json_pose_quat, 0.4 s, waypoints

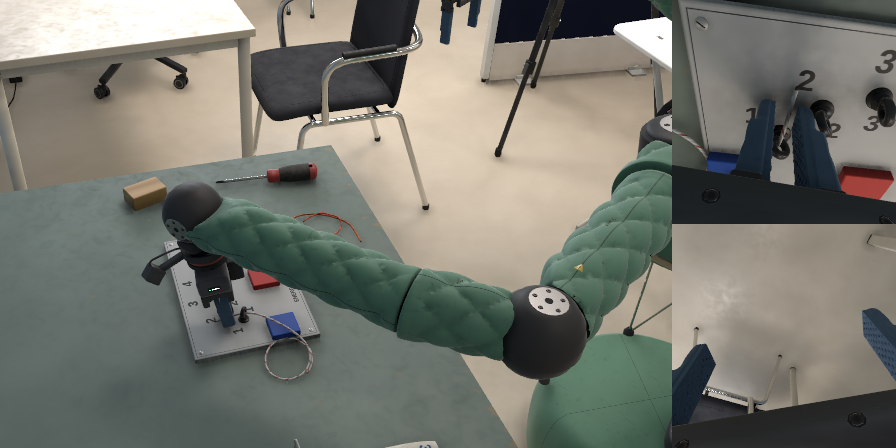R 642 12 991, 0 0 -100, 0 100 0, 110. L 541 879 827, -12 -14 -98, 76 -65 0, 15. Camera -137 1547 1724, 46 -65 -60, -80 -60 4
{"right": {"position": [0.642, 0.012, 0.991], "rotation": [0.001, 0.000, -1.000, 0.001], "gripper": 0.110}, "left": {"position": [0.541, 0.879, 0.827], "rotation": [0.038, 0.905, 0.415, -0.084], "gripper": 0.015}}

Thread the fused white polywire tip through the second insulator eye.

{"right": {"position": [0.641, 0.012, 0.991]}, "left": {"position": [0.542, 0.878, 0.827], "rotation": [0.037, 0.905, 0.414, -0.084], "gripper": 0.003}}
